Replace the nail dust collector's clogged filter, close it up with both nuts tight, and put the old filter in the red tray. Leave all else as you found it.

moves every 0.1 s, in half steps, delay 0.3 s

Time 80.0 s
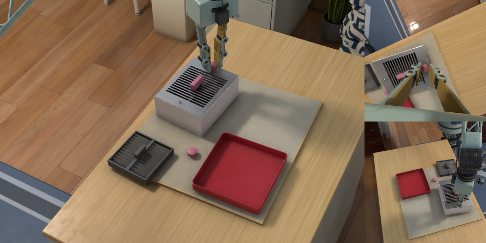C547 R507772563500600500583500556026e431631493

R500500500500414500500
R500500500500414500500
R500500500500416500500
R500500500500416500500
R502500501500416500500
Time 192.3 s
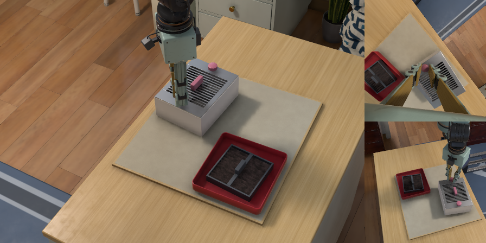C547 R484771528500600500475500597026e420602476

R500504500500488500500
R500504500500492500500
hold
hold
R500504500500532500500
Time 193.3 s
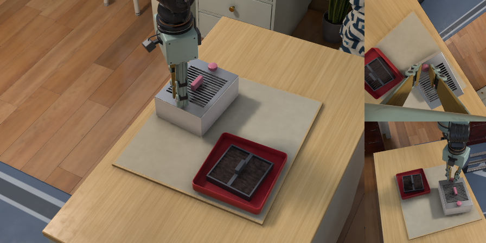C547 R484772528500600500479500598026e421602476

R500504500500586500500
R500504500500586500500
R500504500500586500500
R500504500500586500500
R500504500500584500500
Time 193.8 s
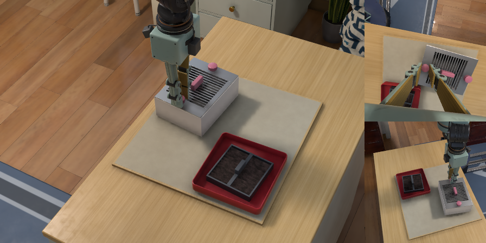C547 R484772528500600500552500585026e421602476

R502504501500584500500
R502504501500586500500
R502504501500586500500
R502504501500586500500
R502504501500586500500
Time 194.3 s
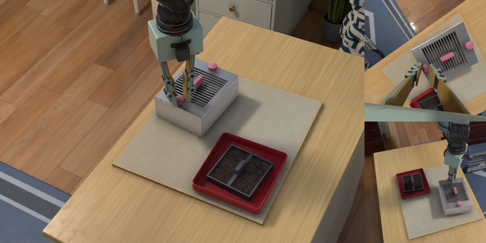C547 R484772528500600500597500526026e420602476

R502504501501586498500
R502504501501586498500
R502504501500586500500
R502504501500584500500
R502504501500586500500
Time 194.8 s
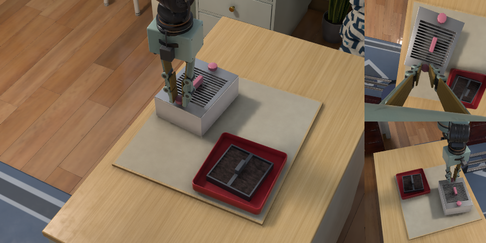C547 R484772528500600500587500451026e420602477

R502502501501586498500
R502502501503586500500
R502502501501586498500
R502502501500584500500
R502502501502584501500
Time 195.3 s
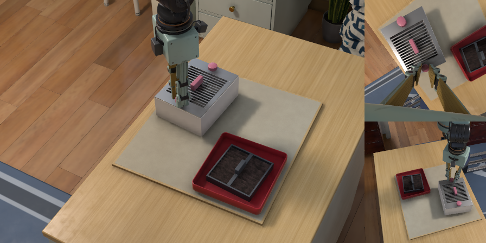C547 R484772528500600500529500404026e420602477

R503502500500586500500
R503502500500586500500
R502502501501584498500
R500502500501584498500
R500502500501586498500
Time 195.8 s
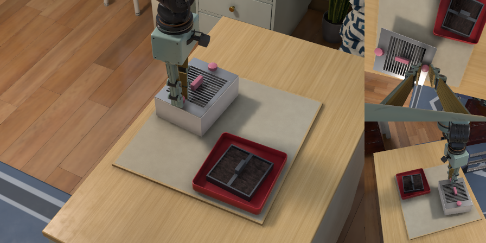C547 R484772528500600500454499411026e421602477

R501502498500586500500
R500502500501584498500
R500502500501584498500
R500502500500584500500
R501502498500584500500
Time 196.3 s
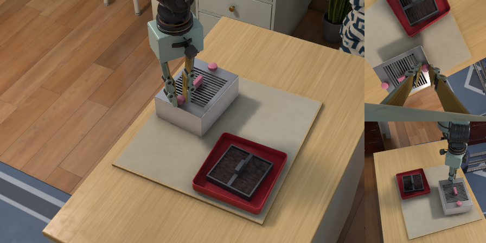C547 R484772528500600500405500468026e421602477

R501502498500582500500
R500500500500572500510
R500500500500544500509
hold
hold
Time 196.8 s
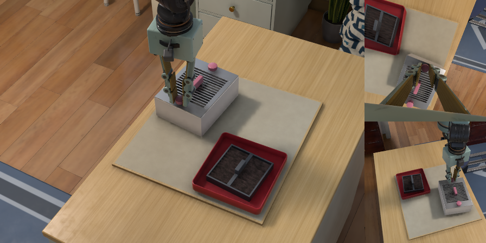C547 R484772528500600500409500542026e421602477

R500500500500488500500
R500500500500458500500
R500500500500430500500
R500500500500416500500
R500500500500414500500
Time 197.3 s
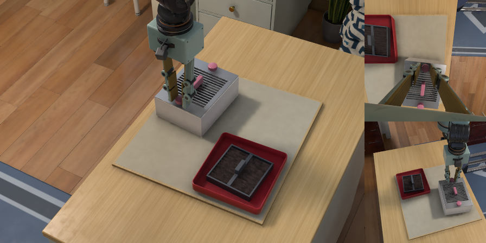C547 R484772528500600500418500557035e421602477

R500500500500414500500
R500500500500414500500
R500500500500416500500
R500500500500416500500
R500500500500416500500
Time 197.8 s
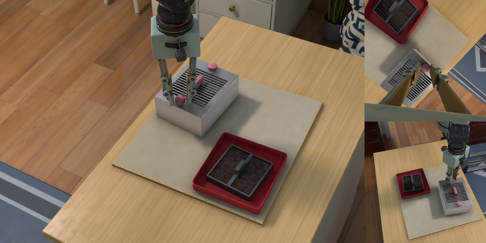C547 R484772528500600500401500489035e421602477

R500500500500414500500
R500500500500414500500
R500500500500416500500
R500500500500416500500
R500500500500416500500
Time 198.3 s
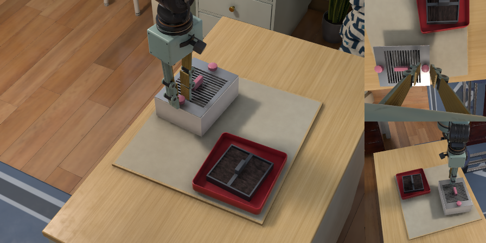C547 R484772528500600500437500422035e420602477

R500500500500416500500
R500500500500416500500
R500500500500414500500
R500500500500414500500
R500500500500416500500
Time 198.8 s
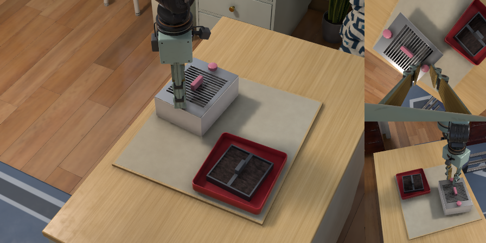C547 R484772528500600500509500400035e421602476

R500500500498416499500
R500500500498416499500
R500500500500416500500
R502500501500414500500
R500500500500414500500
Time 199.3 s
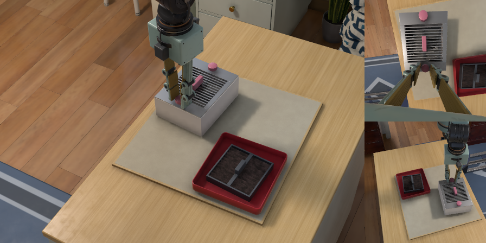C547 R484772528500600500576500435035e421602476

R500500500500416500500
R500500500500416500500
R500500500500416500500
R500500500500414500500
R500500500500414500500
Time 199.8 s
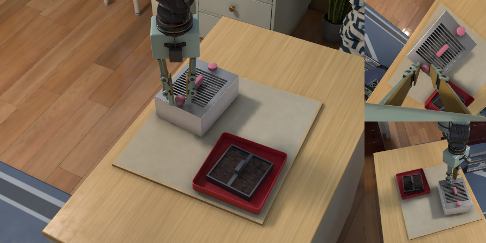C547 R484772528500600500600500507035e421602477

R500500500500416500500
R500500500500416500500
R500500500500416500500
R500500500500440500500
R500500500500474500500
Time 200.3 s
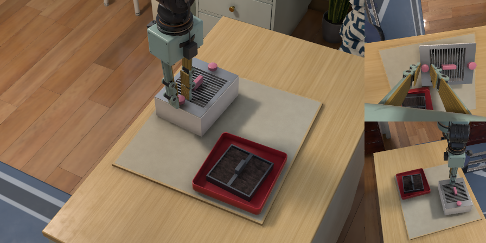C547 R484772528500600500566500575035e421602477

hold
R500500500500500500485
hold
hold
hold
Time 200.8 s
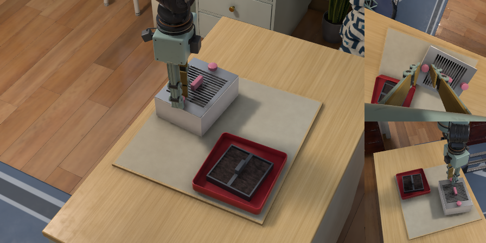C547 R484772528500600500529500596035e421602477

hold
hold
R500500500500536500500
R500500500500570500500
R500500500500584500500
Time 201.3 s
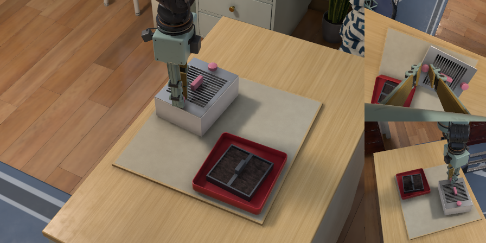C547 R484772528500600500528500596026e421602477

R500500500500584500500
R500500500500584500500
R502500501500586500500
R502500501500586500500
R500500500500586500500
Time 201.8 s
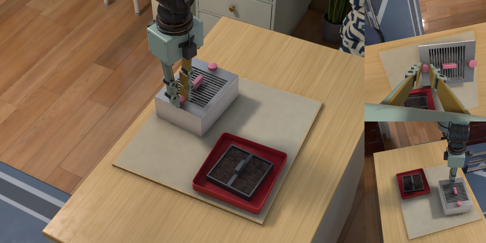C547 R484772528500600500580500561026e421602477

R500500500500584500500
R500500500500584500500
R502500501500586500500
R502500501500586500500
R502500501500584500500
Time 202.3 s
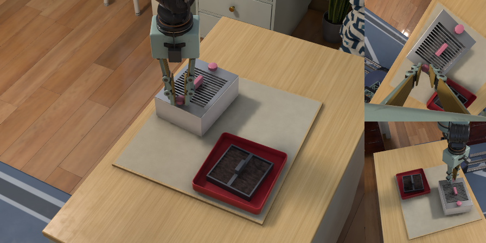C547 R484772528500600500599500487026e421602477

R500500500500584500500
R500500500500584500500
R500500500500584500500
R502500501500586500500
R500500500500586500500
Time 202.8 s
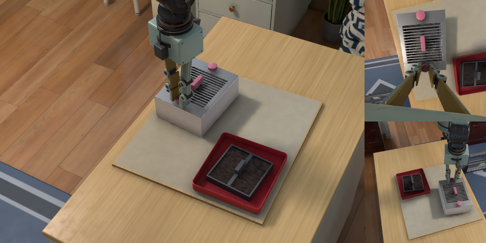C547 R484772528500600500562500421026e421602477

R500500500500586500500
R500500500500584500500
R500500500500584500500
R500500500500584500500
R500500500500584500500
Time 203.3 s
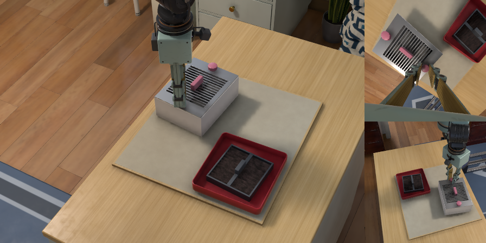C547 R484772528500600500489500401026e421602477

R502500501500584500500
R500500500500586500500
R500500500500586500500
R500500500500584500500
R502500501500584500500
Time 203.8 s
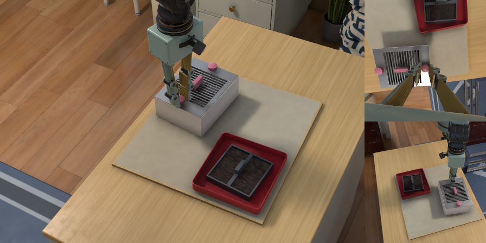C547 R484772528500600500423500437026e421602477

R500500500500586500500
R500500500500586500500
R500500500500584500500
R502500501500584500500
R500500500500566500510
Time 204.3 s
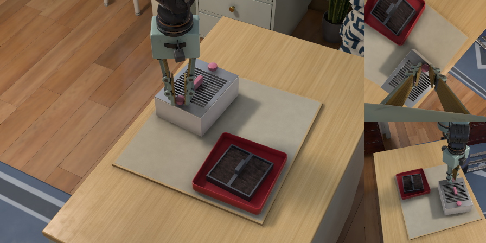C547 R484772528500600500400500510026e421602477

R500500500500534500509
hold
hold
R500500500500480500500
R500500500500448500500
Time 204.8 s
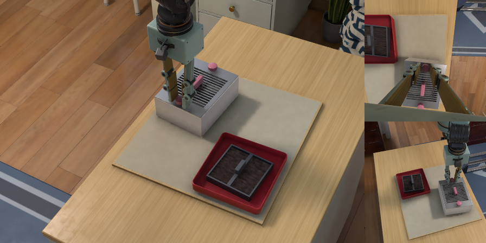C547 R484772528500600500420500559035e421602477

R500500500500424500500
R500500500500414500500
R500500500500414500500
R500500500500414500500
R500500500500416500500
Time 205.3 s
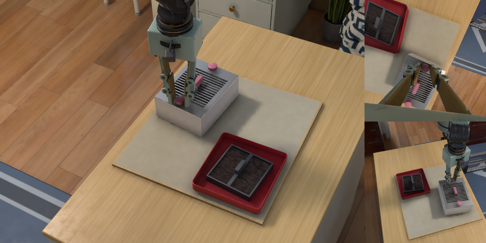C547 R484772528500600500403500523035e421602477

R500500500500416500500
R500500500500416500500
R500500500500414500500
R500500500500414500500
R500500500500416500500
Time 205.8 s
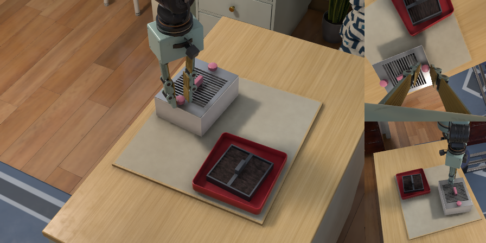C547 R484772528500600500414500448035e421602477

R500500500500416500500
R500500500500416500500
R500500500500416500500
R500500500500416500500
R500500500500414500500
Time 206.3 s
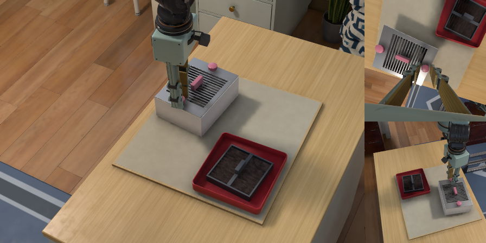C547 R484772528500600500475500403035e421602477

R500500500500414500500
R500500500500416500500
R500500500500416500500
R500500500498414499500
R500500500498414499500
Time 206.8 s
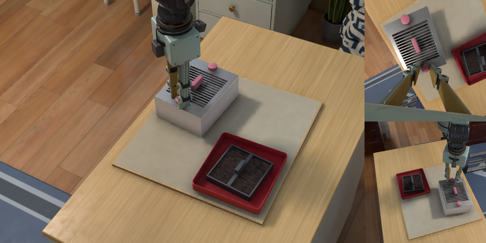C547 R484772528500600500550500414035e421602476

R500500500500416500500
R502500501500416500500
R500500500500416500500
R500500500500414500500
R501498498500416500500
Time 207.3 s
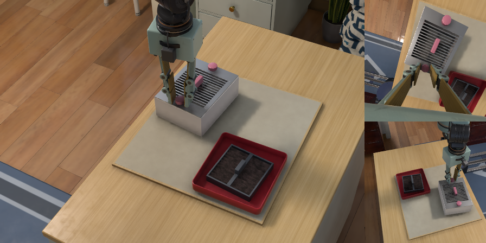C547 R484772528500600500596500473035e421602477

R500500500500416500500
R500500500500416500500
R500500500500414500500
R500500500500414500500
R500500500500416500500
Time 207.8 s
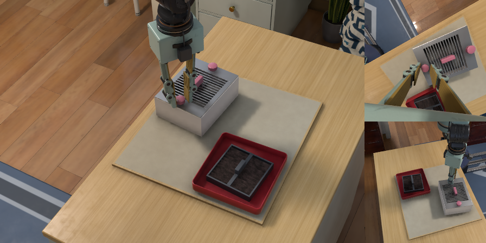C547 R484772528500600500587500549035e421602477

R500500500500422500500
R500500500500450500500
hold
R500500500500498500500
R500500500500500500485
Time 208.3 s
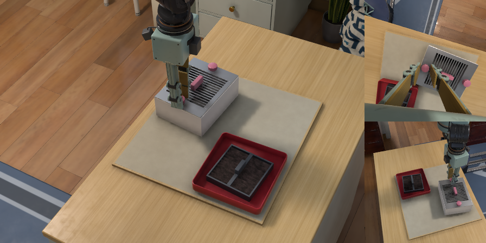C547 R484772528500600500532500595035e421602477

hold
hold
hold
hold
hold
hold
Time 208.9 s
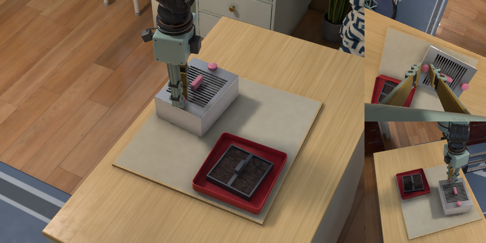C547 R484772528500600500529500596026e421602477

hold
R500500500500536500500
R500500500500570500500
R500500500500584500500
R500500500500584500500
R500500500500584500500
R500500500500584500500
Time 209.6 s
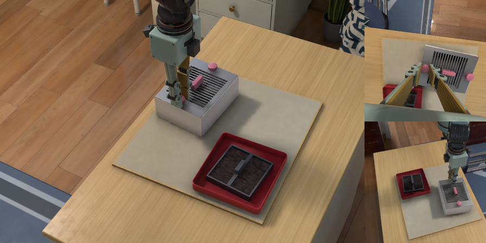C547 R484772528500600500558500582026e421602477

R502500501500584500500
R502500501500586500500
R502500501500586500500
R502500501500584500500
R502500501500584500500
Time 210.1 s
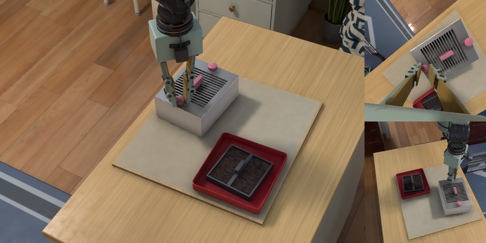C547 R484772528500600500598500518026e421602477

R502500501500586500500
R502500501500586500500
R502500501500584500500
R502500501500584500500
R502500501500584500500
